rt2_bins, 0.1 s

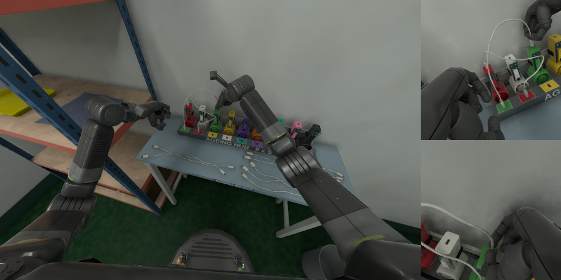R 665 5 168, 10 45 -88, 97 -22 0, 0, tips 18 37 105, 19 56 107, 6 44 74, -10 40 66, -22 39 59. L 516 208 188, 16 -34 -93, -95 21 -25, 12, tips 18 -28 106, 18 -66 108, 7 -43 75, -10 -40 66, -21 -39 60. Base. Camera 92 6 580, 65 4 -76, 5 -100 0

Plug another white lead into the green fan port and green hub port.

0 128 128 125 128 128 128 255 128 128 128 128 128 128 128 128 128 128 128 128 128 128 128 128 128 128 128 128 128 224 128 128 128 128 128 128 128 128 128 128 128 128 128 128 128 128 128 128
